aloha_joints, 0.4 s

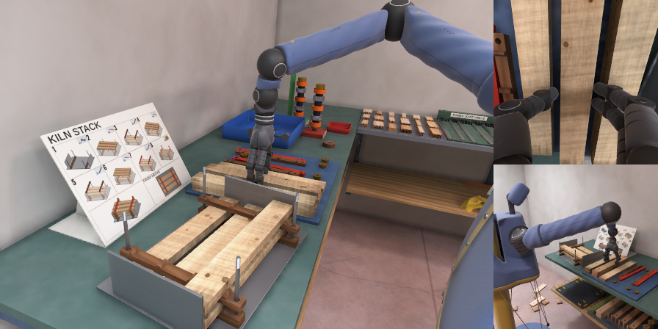R joints 115 36 -122 106 -69 15 51, 756 -218 915, -1 0 -100, -28 96 0, 61, tips 0 -43 176, 15 41 178, -15 41 178. Torso joints 623. Base. Camera 193 617 1372, 55 -74 -39, -79 -61 5
[2.011, 0.631, -2.122, 1.853, -1.211, 0.262, 0.885, 0.40, 0.000, -0.043, 0.176, 0.015, 0.041, 0.178, -0.015, 0.041, 0.178, 0.623, 0.000, 0.000, 0.000]

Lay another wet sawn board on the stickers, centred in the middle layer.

[2.005, 0.637, -2.123, 1.856, -1.199, 0.252, 0.885, 0.34, 0.000, -0.034, 0.175, 0.015, 0.036, 0.178, -0.015, 0.036, 0.177, 0.623, 0.000, 0.000, 0.000]
